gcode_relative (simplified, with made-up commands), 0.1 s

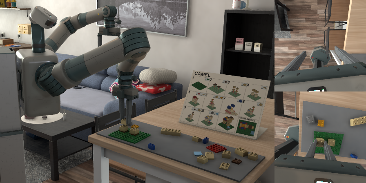R 410 -241 963, 0 0 -100, 45 -89 0, 30. L 518 268 1204, 0 0 -100, 58 -82 0, 128. Base. Camera -225 -1763 1546, 40 88 -26, 91 -41 1

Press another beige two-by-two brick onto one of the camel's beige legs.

T1 G91 G1 X-0.2 Y-0.3 Z-1.4 A0.0 B-0.2 C0.2 S1.3
